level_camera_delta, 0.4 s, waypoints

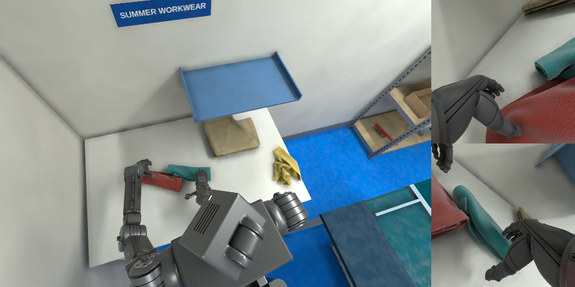R -29 1171 388, -6 98 18, -10 -19 98, 71, tips 12 -3 105, 18 81 105, 4 81 105, -11 81 102, -23 81 89. L -302 1174 439, 5 99 -10, 4 -10 -99, 70, tips 13 2 104, 18 -81 106, 3 -81 105, -10 -81 102, -23 -80 90. Base. Camera 1214, 5 88 47, 100 -6 0

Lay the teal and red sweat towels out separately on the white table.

R485467518492507504499t500500500i500499500m500500500r500500500l500500500 L516468480518508499501t500500500i500499499m500500500r500500499l500498499 B500500500
